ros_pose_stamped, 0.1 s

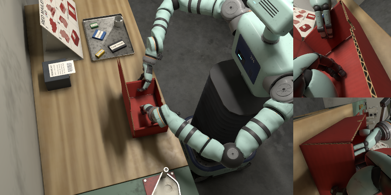R 541 -110 45, 58 2 -82, 4 100 5, 23, tips 12 30 103, 17 66 105, 3 65 104. L 539 48 14, 2 -1 -100, -30 95 -1, 49, tips 12 -7 103, 18 -68 105, 4 -69 105. Base. Camera 798 652 1216, -20 -50 -85, -96 28 6
right_pose: {position: {x: 0.5415, y: -0.1100, z: 0.0450}, orientation: {x: 0.028, y: 0.953, z: 0.019, w: 0.302}}
right_gripper: {position: 0.0230}
right_thumb: {thumb_x: 0.0125, thumb_y: 0.0300, thumb_z: 0.1030}
right_index: {index_x: 0.0175, index_y: 0.0659, index_z: 0.1052}
right_middle: {middle_x: 0.0033, middle_y: 0.0651, middle_z: 0.1041}
left_pose: {position: {x: 0.5387, y: 0.0475, z: 0.0141}, orientation: {x: -0.153, y: 0.988, z: -0.004, w: 0.009}}
left_gripper: {position: 0.0487}
left_thumb: {thumb_x: 0.0117, thumb_y: -0.0071, thumb_z: 0.1034}
left_index: {index_x: 0.0177, index_y: -0.0677, index_z: 0.1048}
left_middle: {middle_x: 0.0035, middle_y: -0.0691, middle_z: 0.1047}
base: {forward: 0.0000, left: 0.0000, turn_left: 0.000}

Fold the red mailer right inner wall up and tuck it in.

right_pose: {position: {x: 0.5435, y: -0.1087, z: 0.0411}, orientation: {x: 0.028, y: 0.953, z: 0.020, w: 0.300}}
right_gripper: {position: 0.0048}
right_thumb: {thumb_x: 0.0155, thumb_y: 0.0441, thumb_z: 0.0980}
right_index: {index_x: 0.0168, index_y: 0.0574, index_z: 0.1044}
right_middle: {middle_x: 0.0033, middle_y: 0.0627, middle_z: 0.1041}
left_pose: {position: {x: 0.5393, y: 0.0492, z: -0.0015}, orientation: {x: -0.153, y: 0.988, z: -0.002, w: 0.008}}
left_gripper: {position: 0.0469}
left_thumb: {thumb_x: 0.0124, thumb_y: -0.0101, thumb_z: 0.1039}
left_index: {index_x: 0.0177, index_y: -0.0700, index_z: 0.1053}
left_middle: {middle_x: 0.0035, middle_y: -0.0692, middle_z: 0.1049}
base: {forward: -0.0001, left: 0.0001, turn_left: 0.000}
